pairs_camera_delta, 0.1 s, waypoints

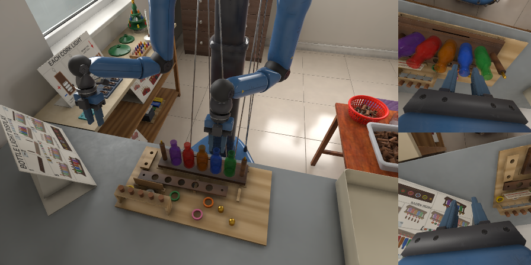R -407 -45 947, -2 81 59, 97 17 -20, 33. L 65 55 882, -3 84 55, 97 16 -18, 33. Base. Camera 855, -3 -67 -74

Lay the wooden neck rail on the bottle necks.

R: position x=+0 y=-1 z=+0 rotation rx=-0.3 ry=+0.0 rz=+0.1 | L: position x=-11 y=-20 z=-22 rotation rx=+0.8 ry=-4.6 rz=-4.9 grip=+27 | base forward=+0 left=+0 turn_left=+0.0
